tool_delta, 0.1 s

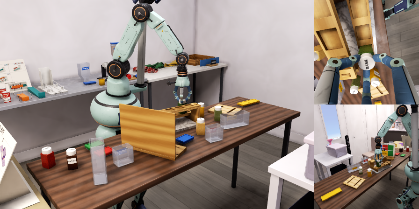R 142 525 1676, 0 100 -1, 16 1 99, 34, tips 0 -25 146, 22 12 146, -22 12 145. Base. Camera 1470, -1 31 95, 100 2 0

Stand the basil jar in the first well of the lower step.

R500500501500500500507t500495500i504502500m497502500 B500500500
